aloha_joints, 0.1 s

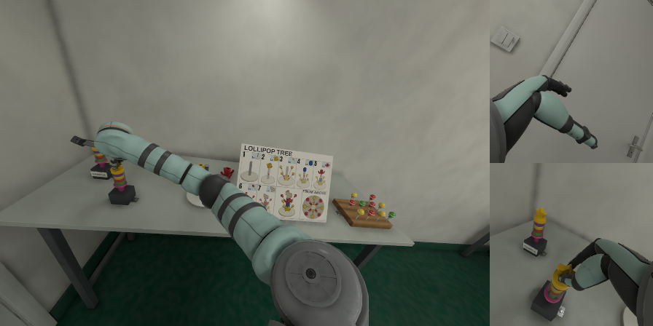R joints 77 42 -33 66 55 -96 114, 748 -282 162, 36 20 -91, 61 -79 7, 1, tips 14 28 104, 13 47 106, 5 38 53. L joints -34 21 73 139 126 -32 37, 256 487 298, 88 -48 0, -44 -80 -41, 81, tips 13 10 103, 18 -89 104, 3 -89 105. Torso joints 175. Base. Head -58 23. Camera 153 -76 519, 40 -78 -48, -83 -53 18
[-0.593, 0.369, 1.273, 2.424, 2.197, -0.560, 0.641, 1.00, 0.013, 0.010, 0.103, 0.018, -0.089, 0.104, 0.003, -0.089, 0.105, 1.338, 0.739, -0.582, 1.150, 0.967, -1.678, 1.987, 0.02, 0.014, 0.028, 0.104, 0.013, 0.047, 0.106, 0.005, 0.038, 0.053, 0.175, 0.000, 0.000, 0.000, -1.008, 0.393]

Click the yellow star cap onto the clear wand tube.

[-0.597, 0.374, 1.274, 2.426, 2.194, -0.554, 0.646, 1.00, 0.013, 0.010, 0.103, 0.018, -0.089, 0.104, 0.003, -0.089, 0.105, 1.345, 0.736, -0.582, 1.141, 0.969, -1.685, 1.983, 0.00, 0.015, 0.047, 0.097, 0.018, 0.025, 0.096, 0.005, 0.037, 0.054, 0.175, 0.000, 0.000, 0.000, -1.006, 0.393]
